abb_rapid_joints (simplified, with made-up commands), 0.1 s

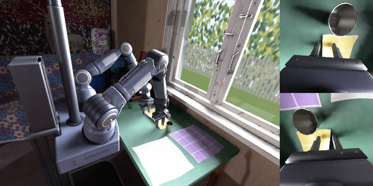R joints -19 64 -12 93 -26 24 -54, 507 -86 18, 11 0 -99, -99 0 -11, 41. L joints -5 62 4 94 -53 31 -35, 507 98 17, 11 0 -99, 99 0 11, 40. Torso joints 548. Base. Camera -57 -687 669, 47 76 -45, 86 -50 6
T_ROB_R: MoveAbsJ [-18.9,63.8,-12.1,93.2,-25.6,24.2,-54.2], v10, fine, tool0;
T_ROB_R: g_MoveTo 40.7;
T_ROB_L: MoveAbsJ [-5.4,62.5,4.5,93.7,-53.5,31.3,-35.4], v10, fine, tool0;
T_ROB_L: g_MoveTo 40.3;
Set_torso [548.1];
Set_base [0.0,0.0,0.0];

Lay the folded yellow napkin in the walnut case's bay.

T_ROB_R: MoveAbsJ [-19.4,64.3,-12.9,93.6,-26.0,22.4,-53.5], v40, fine, tool0;
T_ROB_R: g_MoveTo 36.7;
T_ROB_L: MoveAbsJ [-6.2,62.9,3.2,94.1,-54.6,29.6,-33.9], v60, fine, tool0;
T_ROB_L: g_MoveTo 36.3;
Set_base [0.0,-0.1,0.0];
